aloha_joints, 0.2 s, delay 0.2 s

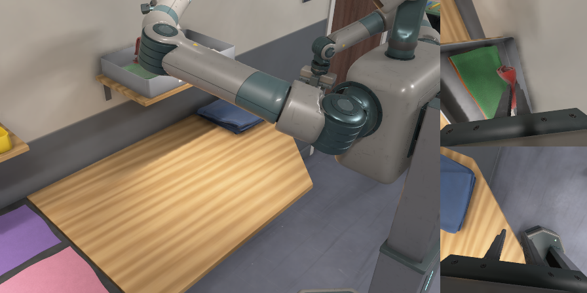R joints 101 65 -120 128 -103 69 -37, 470 -346 172, 8 1 -100, -98 -21 -8, 42. L joints 108 26 -96 81 72 -61 -40, 859 103 489, 70 -15 -69, 68 -14 72, 11. Torso joints 806. Base. Camera -299 1010 1015, 56 -61 -56, -73 -68 0
[1.880, 0.453, -1.680, 1.410, 1.250, -1.069, -0.690, 0.09, 1.765, 1.141, -2.100, 2.240, -1.800, 1.199, -0.653, 0.33, 0.806, 0.000, 0.000, 0.000]

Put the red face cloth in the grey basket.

[1.885, 0.438, -1.695, 1.445, 1.250, -1.146, -0.594, 0.07, 1.765, 1.141, -2.100, 2.241, -1.801, 1.199, -0.653, 0.33, 0.806, 0.000, 0.000, 0.000]
